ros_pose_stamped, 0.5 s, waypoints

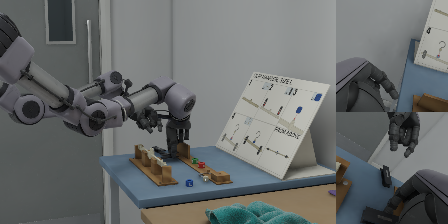R 682 -64 846, 4 3 -100, 56 83 5, 6, tips 14 31 124, 22 59 126, 5 44 69, -11 40 61, -27 38 55. L 717 78 894, 1 -68 -73, -97 -17 15, 15, tips 15 -26 124, 22 -68 125, 5 -44 75, -11 -40 66, -27 -38 60. Base. Camera -362 -1287 1263, 63 76 -17, 77 -64 0
right_pose: {position: {x: 0.6816, y: -0.0640, z: 0.8461}, orientation: {x: 0.295, y: 0.955, z: 0.022, w: 0.015}}
right_gripper: {position: 0.0059}
right_thumb: {thumb_x: 0.0143, thumb_y: 0.0306, thumb_z: 0.1240}
right_index: {index_x: 0.0215, index_y: 0.0593, index_z: 0.1261}
right_middle: {middle_x: 0.0050, middle_y: 0.0437, middle_z: 0.0687}
right_ring: {ring_x: -0.0114, ring_y: 0.0403, ring_z: 0.0606}
right_little: {little_x: -0.0272, little_y: 0.0379, little_z: 0.0553}
left_pose: {position: {x: 0.7165, y: 0.0783, z: 0.8936}, orientation: {x: 0.730, y: -0.576, z: 0.233, w: 0.285}}
left_gripper: {position: 0.0149}
left_thumb: {thumb_x: 0.0154, thumb_y: -0.0258, thumb_z: 0.1241}
left_index: {index_x: 0.0223, index_y: -0.0677, index_z: 0.1253}
left_middle: {middle_x: 0.0050, middle_y: -0.0436, middle_z: 0.0745}
left_ring: {ring_x: -0.0113, ring_y: -0.0400, ring_z: 0.0663}
left_little: {little_x: -0.0270, little_y: -0.0376, little_z: 0.0597}
base: {forward: 0.0000, left: 0.0000, turn_left: 0.000}

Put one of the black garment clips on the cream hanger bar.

right_pose: {position: {x: 0.6580, y: -0.1256, z: 0.8464}, orientation: {x: 0.470, y: 0.882, z: 0.019, w: 0.022}}
right_gripper: {position: 0.0000}
right_thumb: {thumb_x: 0.0162, thumb_y: 0.0375, thumb_z: 0.1231}
right_index: {index_x: 0.0205, index_y: 0.0511, index_z: 0.1231}
right_middle: {middle_x: 0.0050, middle_y: 0.0437, middle_z: 0.0669}
right_ring: {ring_x: -0.0115, ring_y: 0.0409, ring_z: 0.0594}
right_little: {little_x: -0.0272, little_y: 0.0389, little_z: 0.0540}
left_pose: {position: {x: 0.7162, y: 0.0783, z: 0.8933}, orientation: {x: 0.730, y: -0.576, z: 0.233, w: 0.285}}
left_thumb: {thumb_x: 0.0155, thumb_y: -0.0257, thumb_z: 0.1241}
left_index: {index_x: 0.0223, index_y: -0.0679, index_z: 0.1253}
left_middle: {middle_x: 0.0050, middle_y: -0.0436, middle_z: 0.0746}
left_ring: {ring_x: -0.0113, ring_y: -0.0401, ring_z: 0.0663}
left_little: {little_x: -0.0271, little_y: -0.0369, little_z: 0.0597}
base: {forward: 0.0002, left: 0.0002, turn_left: 0.000}
